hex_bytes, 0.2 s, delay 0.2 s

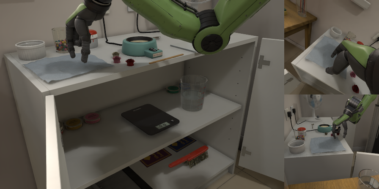R -170 180 641, -9 99 -11, -67 2 75, 28, tips 15 17 124, 15 76 126, 6 44 74, -10 40 66. Camera 993, -1 42 91, 100 1 0

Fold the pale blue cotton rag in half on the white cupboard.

7DC7F889684D7B77D4B3E800800800800800800800800800800800800
